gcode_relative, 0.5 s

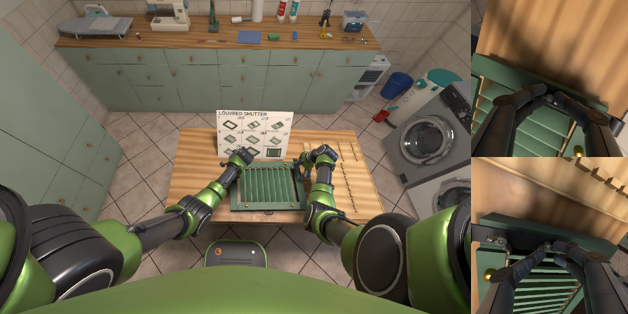R 519 -347 68, -27 10 -96, -88 -42 20, 11, tips 0 -15 145, 12 14 146, -12 13 146. L 510 23 68, -25 13 -96, 94 29 -20, 11, tips 0 15 145, 12 -13 147, -12 -14 147. Base. Camera 101 0 998, 49 1 -87, 2 -100 0

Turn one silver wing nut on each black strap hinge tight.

T1 G91 G1 X-1.5 Y-0.8 Z14.2 A0.1 B0.1 C23.5 S9.8
T2 G91 G1 X-2.3 Y-1.6 Z13.7 A0.1 B0.0 C23.8 S10.3
T2 M100 (thumb) 0.0 -0.9 0.1
